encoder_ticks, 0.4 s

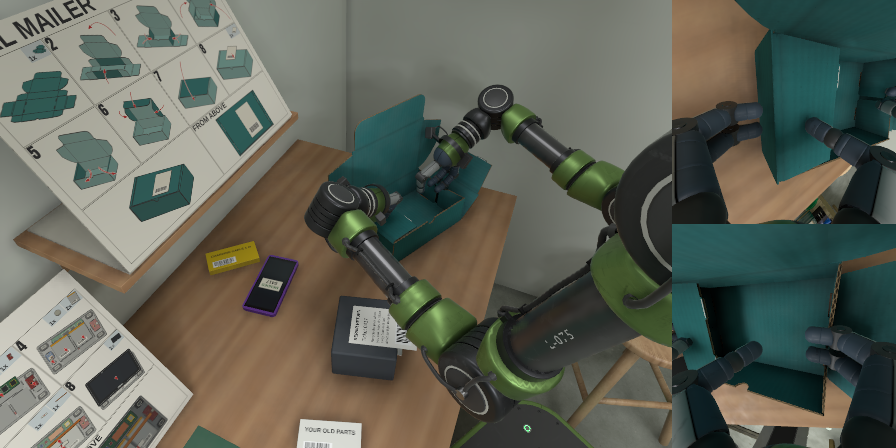R joints 1 17 84 62 -94 87, 595 -85 68, 17 36 -92, 13 -93 -35, 42, tips 0 -30 130, 12 29 131, -12 29 131. L joints 2 9 92 63 -86 87, 577 84 66, 28 -38 -88, -5 -92 38, 42, tips 0 30 129, 12 -29 131, -12 -29 131. Torso joints 578. Camera 62 541 740, 59 -41 -70, -58 -82 -1
2064,2236,3005,2748,983,3037,42,0,-30,130,12,29,131,-12,29,131,2068,2152,3096,2767,1064,3032,42,0,30,129,12,-29,131,-12,-29,131,578

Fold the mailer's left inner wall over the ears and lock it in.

2068,2239,2981,2762,985,3025,46,0,-31,130,12,36,134,-12,31,132,1998,2146,3084,2616,1154,3049,44,0,32,130,12,-29,131,-12,-29,131,577
